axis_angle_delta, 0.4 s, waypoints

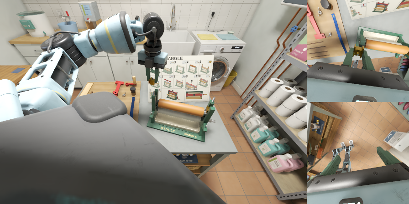R 307 -345 328, -1 0 -100, 0 -100 0, 110. L 442 373 268, -1 1 -100, 40 -91 -1, 27. Base. Head 45 46. Camera 126 56 575, 50 49 -72, 70 -71 0

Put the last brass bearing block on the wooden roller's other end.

right position: 0.0 0.1 0.1; rotation: -0.22 -0.97 0.09 0.6
left position: -0.2 -2.2 -2.7; rotation: -0.07 0.03 1.00 3.2; gripper: 1.7
base: 0.0 0.0 0.0
head: -0.1 0.0
